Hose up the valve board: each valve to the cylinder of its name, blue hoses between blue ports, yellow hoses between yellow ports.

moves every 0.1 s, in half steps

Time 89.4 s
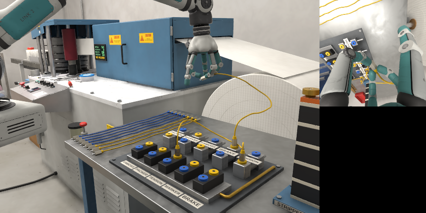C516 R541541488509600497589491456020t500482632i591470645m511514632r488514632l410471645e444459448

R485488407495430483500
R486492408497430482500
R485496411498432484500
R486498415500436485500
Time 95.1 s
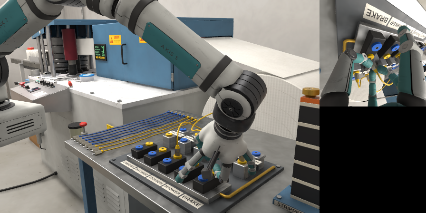C516 R532581401494582557491442581019t500485629i591470645m512515632r488515632l411471645e455474395

R497502499
hold
hold
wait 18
R496504495493500499500t500503498i500500499m495494496r505495496l499499500
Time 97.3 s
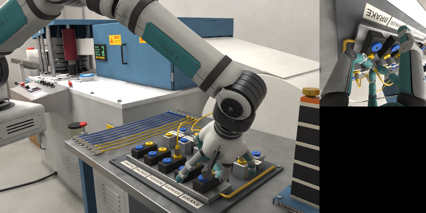C516 R532581401494582557491442581019t500485629i591470645m512515632r488515632l411471645e456474395

R497504493487500499500t500504497m494493495r506494495
R496504495480500498500i500501500
R497504497473502498500t500502499i499501501r506493495l501500500
R496502502467500499500
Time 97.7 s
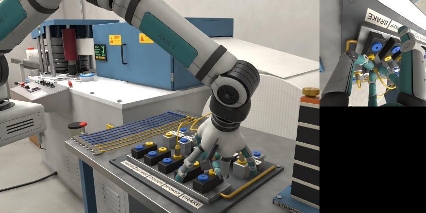C516 R532580401495589546490454588016t500489627i591471644m512515632r488515632l410470645e453469399

R497500503464500498500
R498500501466500497500
R499500498471500497500t500498501m495496497r504496497
R499500498471500497500i502499499m497498500r503498498l498500499
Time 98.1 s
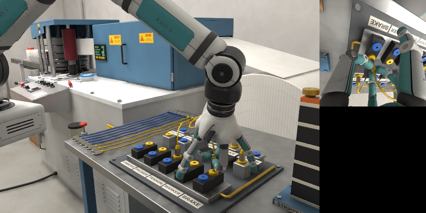C516 R532580400498597523490477597011t500488628i589471645m509510628r491512630l411471645e450463406

R498500501471500497500t500501500i503499498m499500502r502498499l496499498
R497498503475500497500i504499498m500501503l495499498
R496500502477500497500t500503498i503499498
R498500501t500504497m499500502r503497498l499500499
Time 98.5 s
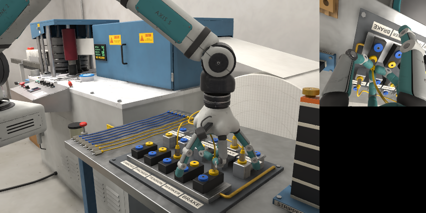C516 R532579400500600504489496599010t500488629i593470644m508509628r491511630l406470643e449459411

R498500501496500500500m499499502r503496498l501500500
Rt500505497i499500501m499498501r503495497l502500501
R497502499t500503498i498501501m496497498r505495496l502501501
Rt500504498i497501502m496496498l503501502
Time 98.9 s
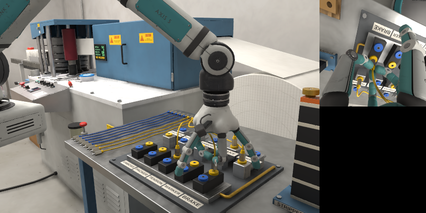C516 R532579400500600502489498599009t500489628i593470643m508509629r491511631l408470643e448459412

Rt500505497i498501501m495496497r506494495l502501501
R496504502497500499500i501500499m495495497r506493495l499499499
R495504504496500500500t500506496i503499498r506493494l496499498
R495506504t500507496i504498498m494495496
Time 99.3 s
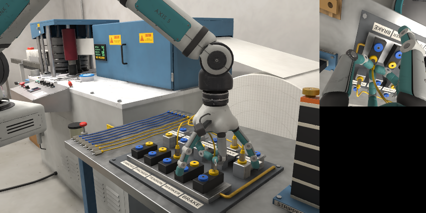C516 R532579400501600500489500599009t500488629i592470644m508509629r491511631l408470643e448459412

R496510502t500507495m494494495r507492493l496499498
R496514500t500508495i502499499
R494520500m493493494r507491492
R494524500t500508494l500500501
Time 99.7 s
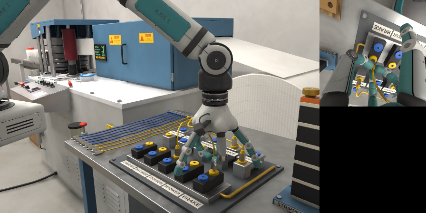C516 R532579400501600500489500599009t500489628i595469642m508509629r491511631l405469642e448459412

R494530500t500509494i499501500l501500501
R497528499m493492494r508490491
R496530500t500510493i498501501
R496530500
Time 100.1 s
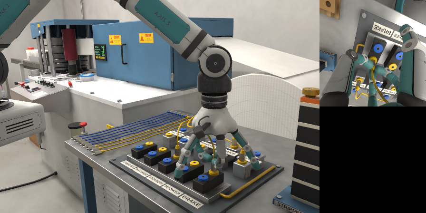C516 R531581400501600500489500599009t500488629i594470642m508509628r491511631l406469643e449460412

Rt500511492i498500501m492492493r509489490l502501501
hold
Rt500511492i498501501m492491493l503501501
R495520498t500512492i498501501m492490493r510488489l503501501
R496510500
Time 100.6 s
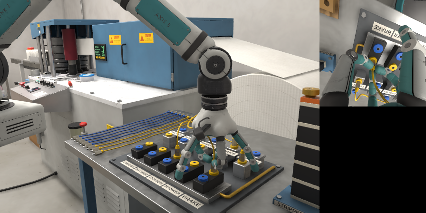C516 R532581400501600500489500599009t500488628i592470644m508509628r491511631l409470644e449460412

R497502499500500500500i498501501l502500501
R497500499
R497498499t500509493m493492494r508490491
R497498499t500503497i500499500m498497497r503496497l500501500
Rt500499499i501500500m500500499r500500499l499500500
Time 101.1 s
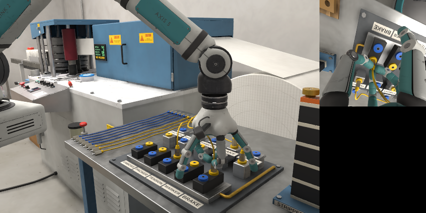C516 R532581400501600500489500599009t500489629i591471644m508509629r491511632l410471645e449459412

hold
Rt500498500m501501500r499501500
Rt500498500m501501500r499501500
Rt500496500m502503500r498503500
Rt500492501i507497496m505507501r495507500l493498496
Rt500488502i513495492m507510502r494509500l488496493
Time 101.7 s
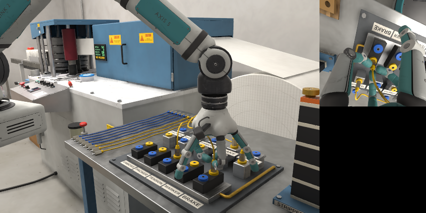C516 R531581400501600500489500599020t500482629i594470643m511513630r488515632l407470643e449459412

Rt500486503i514495491m508512503r493511501l487496492
Rt500486505i513496491m508512505r493510503l487496491
Ri510497492l490497492
Ri507498494l491497492
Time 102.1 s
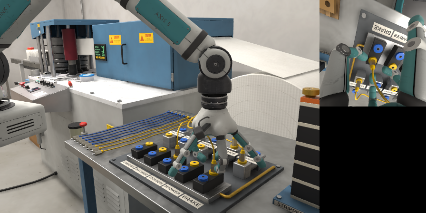C516 R531581400501600500489500599049t500467634i609465633m519526634r481526634l392465634e449459412

Rr499502501
Ri503499497
R498496501
hold
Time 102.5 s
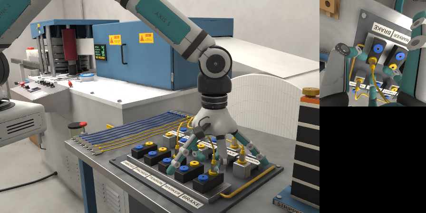C516 R531581400501600500489500599051t500466635i613464629m520527635r480527635l388464629e449459412

R498494501
R498492501
R498490501
R498488501
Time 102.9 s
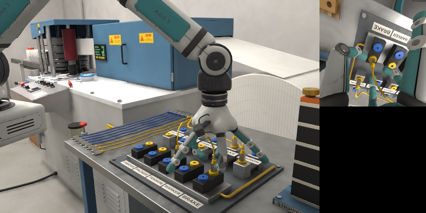C516 R531579400501600500489500599051t500466635i613463629m520527635r480527635l388464629e448458412

R499480498
R499474498
R498474501499500503500
R498478501
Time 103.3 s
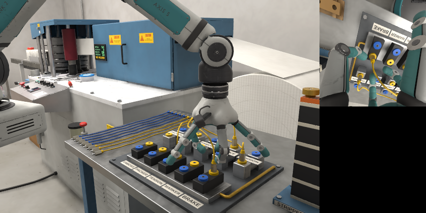C516 R532574400500600499489500599051t500466635i613463629m520527635r480527635l388464629e447457413

R498478501500500500500
R497472499
R497466499
R498460501
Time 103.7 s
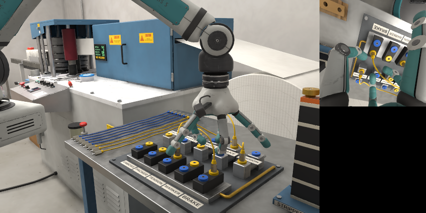C516 R532568400500600500489500599051t500466635i613463629m520527635r480527635l388464629e444455413

R498452501
R498444501t500502498m499499498r501499498
R498436501t500505498m497497498r503496498
R498434501
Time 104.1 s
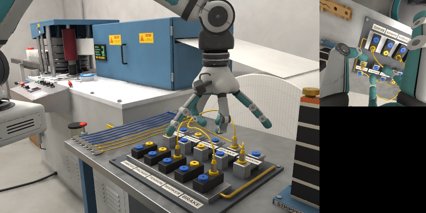C516 R532555400500600500489500599046t500469633i613463629m519525633r482525633l388464629e440451414

R498440501t500502499i499500501m499499499r501499499
R497452499t500507495i496501504m496494496r504495496l503501503
R497472499t500499500i500500501m499499500r501499500l499500500
Rm499498499r501498499l500499500
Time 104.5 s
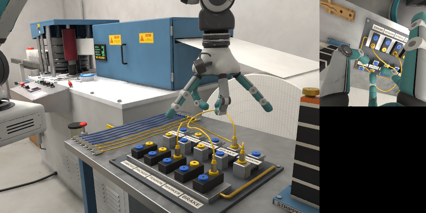C516 R531547400500600500489500599038t500473631i612464630m516522631r484522631l388464630e437448414

R498498501t500498503m501501502r499501502l499499499
Rt500500501i501500499
R493498505
R473500518500504500500i502499498
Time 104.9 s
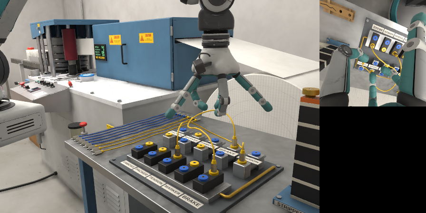C516 R531547401500600500490500599040t500471633i611464631m517523633r484523633l388463629e437448414

R450500536497508499500
R428502552496514500500
R414504564496520500500i501500499
R407504567494524500500
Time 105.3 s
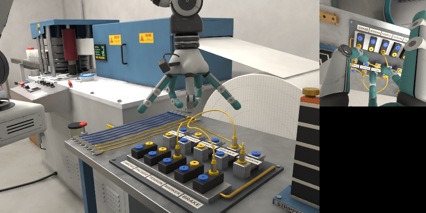C516 R514548413500600496502504600040t500471633i613463629m517523633r484523633l388463629e425441419

R406504570492526501500
R406504570493530503500
R406504570493532503500
R406504570493532503500
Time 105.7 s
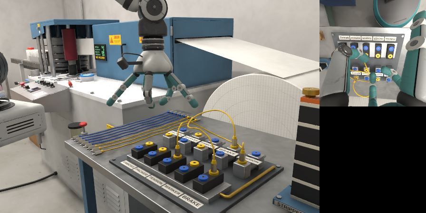C516 R493550429498599490525510596040t500471633i613464629m517523633r484523633l388463629e410434424

R406504570493532503500
R407504569493534505500
R407506569493534505500
R407508569493532505500
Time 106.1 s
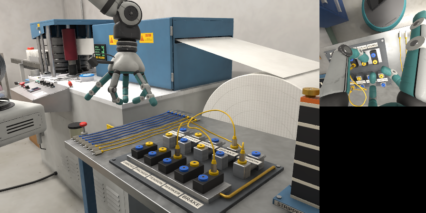C516 R472551444493599485548517586040t500471633i613464629m517523633r484523633l388463629e398432426

R407510569494532507500
R409516568494530507500
R415526566496528506500
R428552556499526507500
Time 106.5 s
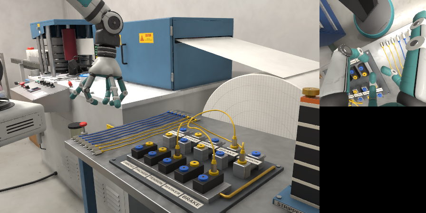C516 R452556459486597482565522572040t500471633i613464629m517523633r484523633l388463629e393431427

R446576542499524507500
R471594523498518505500
R492600508500512504500
R502588499501508502500
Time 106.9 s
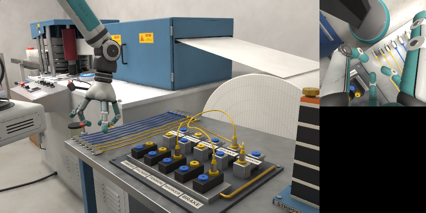C516 R446577463480596483573526563040t500471633i613464629m517523633r484523633l388463629e406435437

R502572499
R499554498
R499538498
R499518498
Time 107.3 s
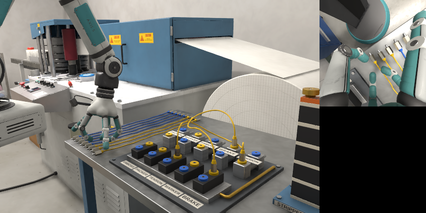C516 R446588463480597483574526562040t500471633i613464629m517523633r484523633l388463629e416439444

R500504500
hold
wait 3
R501498497
R500500496
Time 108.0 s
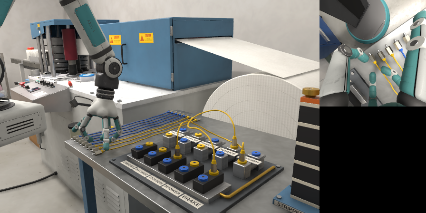C516 R447588463481597483574526563040t500471633i613464629m517523633r484523633l388463629e417440444

R501500497
hold
hold
hold
R496522491500506500500
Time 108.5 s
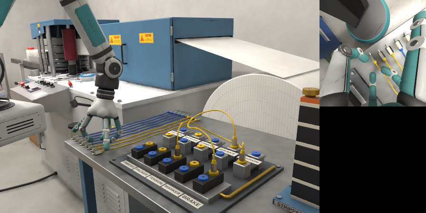C516 R447588463481597483574526563040t500471633i613464629m517523633r484523633l388463629e417440444

R492542486501510502500
R494540490501508502500
R498526494
R499514498
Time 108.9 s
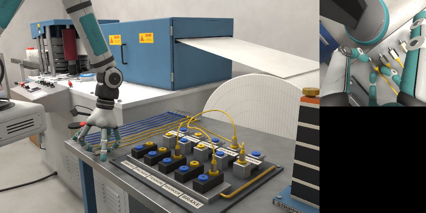C516 R446596461479596484577526559040t500471633i613464629m517523633r484523633l388463629e423444447

R500508500t500502500m499498500r501498500
Rt500506500m497496500r503496500
R499502498
Rt500505500m496496500r503496500
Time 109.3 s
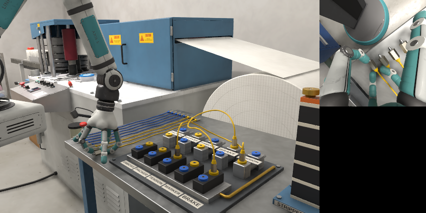C516 R446598461479597485577526559033t500476633i613464629m515520633r485520633l388463629e424444448

R499502498t500504500m496496500r503496500
R499502498t500504500m496496500r503496500
R499500498t500504500m497496500r503496500
R498492496t500505500m497496500r503496500
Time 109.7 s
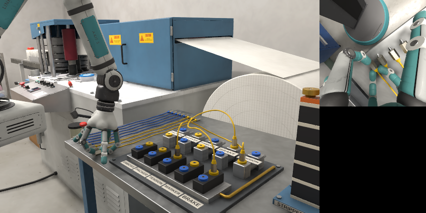C516 R446598461479597485577526559023t500480633i613464629m512516633r488516633l388463629e424444448

R498484496t500500499m499500499r500499499
R499468498t500503498i499500501m498498498r502497498l501501501
R500456500t500505496i495501504m496495496r504495496l504502504
R499456498t500506497i494502505l506502505
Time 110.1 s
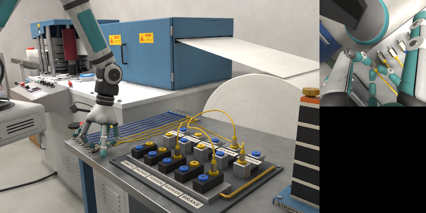C516 R446592461479597485577526559021t500482632i612464630m512515633r488514633l389464630e419441445

R499464498t500506496i494502505l506502505
R499480498i494502505m495495496r505495496l506502505
Ri494502505l506502505
Ri494502505l506502505
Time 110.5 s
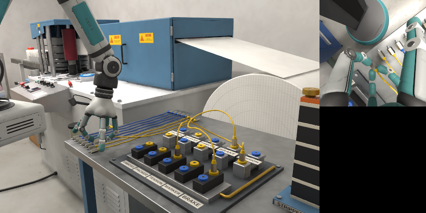C516 R446587461479597484577526559020t500483633i604466636m512514633r488514633l395466636e415439442

Ri494502504l506502504
Ri494502504
hold
Ri495502503l504501502
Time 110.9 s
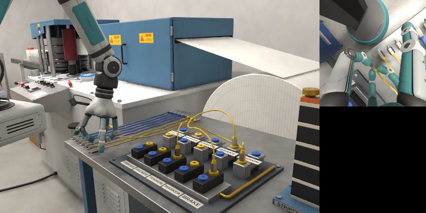C516 R446587461479597484577526559020t500483633i597468641m512514633r488514633l402468640e416439442

Rm495496496l505502503
R502492499499498498500
R509470501502496495500t500506496i497501501m494496496r506495496l505502503
R517446499509490490500i497501501
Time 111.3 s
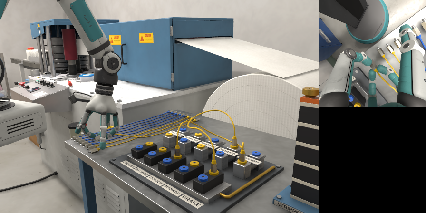C516 R447583461482597485576523561020t500483633i593470643m512514633r488514633l407470644e413438441

R528418499515484483500i497501501
R537400500519478479500i497501501
R548394500520472481500
R559394501515466485500
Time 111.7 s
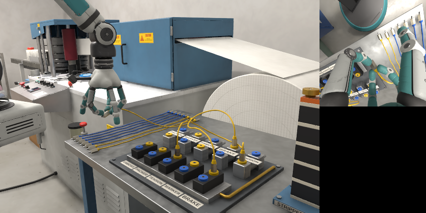C516 R457561462498600498565503576020t500483633i590471645m512514633r488514633l408470645e394431427

R574402506508464492500
R587416507502462499500
R601432508500460500500
R610446508500460500500
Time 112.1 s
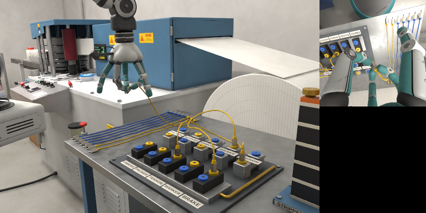C516 R477543464500600500539500592020t500483633i589471645m512514633r488514633l408470645e394431426

R616464508500458500500
R619480509500458500500
R621494510499460498500
R621506510504462498500
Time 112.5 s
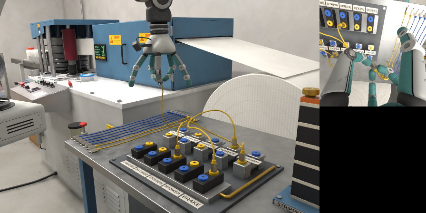C516 R504540466499600500508500600020t500483633i589471645m512514633r488514633l408471645e414436433

R618520507520464502500
R610532504539466505500
R591546499554472510500
R568556498560478514500
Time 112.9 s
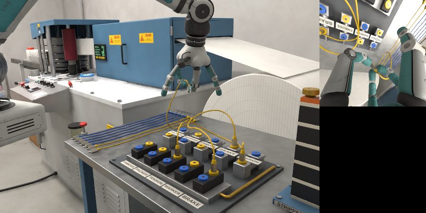C516 R526548468489595530486469594020t500483633i589471645m512514633r488514633l408471645e437449433

R546566496556480516500
R525572498549482514500
R509562501532490510500
R500544500515496505500
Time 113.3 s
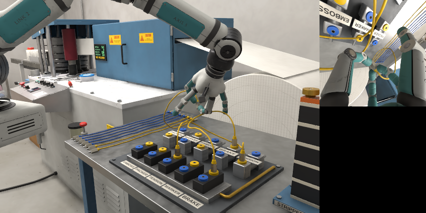C516 R532562469475580554480441578020t500483633i589471645m512514633r488514633l408471645e455466427

R496520500506498500500
hold
R497498499
hold
R497498499
hold
R496496500
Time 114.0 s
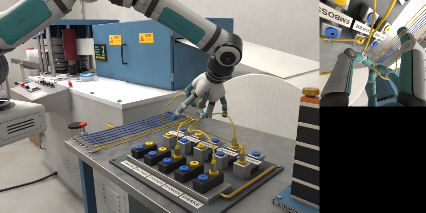C516 R532564469475579556480440577020t500483633i589471645m512514633r488514633l408471645e456468427

hold
hold
hold
R492500508498500501500
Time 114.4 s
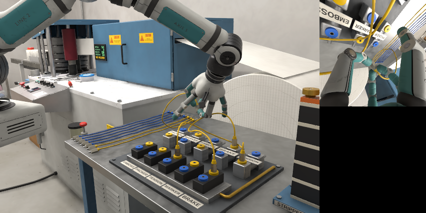C516 R531564469475580555480440577020t500483633i589471645m512514633r488514633l408471645e456468427

R491502515496500502500
R491508515
R494520511
R496538506
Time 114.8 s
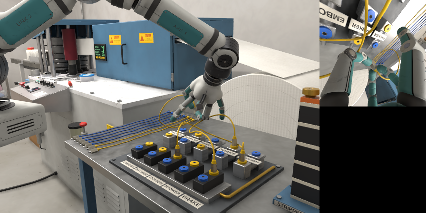C516 R530568472475580554480441578020t500483633i589471645m512514633r488514633l408471645e456468429

R498552501
R497552499
R497544497
R497526493
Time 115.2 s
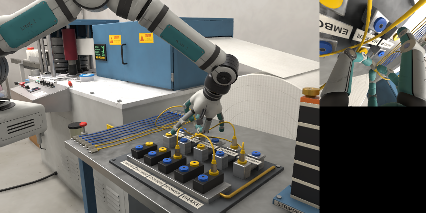C516 R530579472474580554480441578020t500483633i589471645m512514633r488514633l408471645e460474429

R500510489
R502502484
R501500482
hold
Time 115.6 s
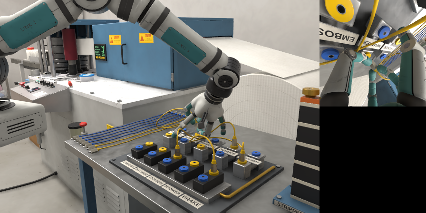C516 R531580468475580554480441578020t500483633i589471645m512514633r488514633l408471645e461475428

R498496496
hold
hold
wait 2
R498502501
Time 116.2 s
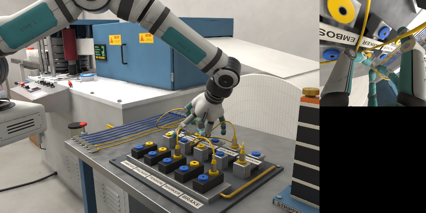C516 R531580468475580554480441578020t500483633i589471645m512514633r488514633l408471645e461475428

R499508498
R498508496
R498504496
R498502496
